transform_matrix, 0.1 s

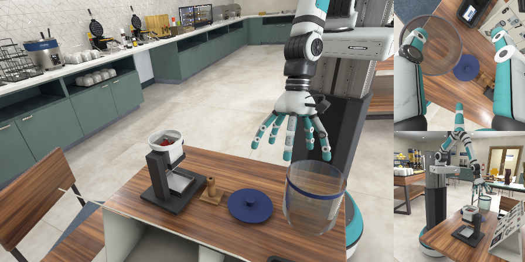R 600 153 993, 32 14 -94, 14 -98 -10, 158, tips 0 -90 147, 86 -28 147, 53 73 147, -53 72 147, -86 -27 147. Base. Camera 1093 397 1347, -54 -69 -48, -75 65 -10
matrix: 0.936 0.137 0.323 0.600 0.095 -0.985 0.145 0.153 0.339 -0.105 -0.935 0.993; gripper: 0.158; thumb: 0.000 -0.090 0.147; index: 0.086 -0.028 0.147; middle: 0.053 0.073 0.147; ring: -0.053 0.072 0.147; little: -0.086 -0.027 0.147
base: 0.000 0.000 0.000

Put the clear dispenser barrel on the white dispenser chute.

matrix: 0.955 0.196 0.223 0.593 0.142 -0.961 0.238 0.196 0.261 -0.196 -0.945 0.994; index: 0.085 -0.028 0.147; middle: 0.053 0.072 0.147; ring: -0.052 0.072 0.147; little: -0.085 -0.027 0.147
